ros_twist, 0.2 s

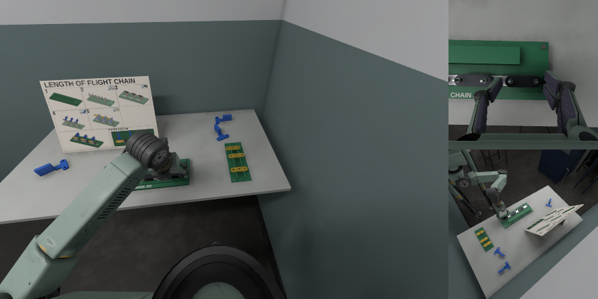R 617 151 40, 40 2 -91, 6 -100 0, 78. Base. Camera 237 -7 530, 70 -6 -71, -8 -100 0

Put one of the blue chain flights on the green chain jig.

twist: {linear: {x: 0.031, y: -0.020, z: 0.114}, angular: {x: 0.00, y: 0.00, z: 0.04}}
gripper: {position: 0.074}
cmd_vel: {linear: {x: 0.000, y: 0.000}, angular: {z: 0.00}}
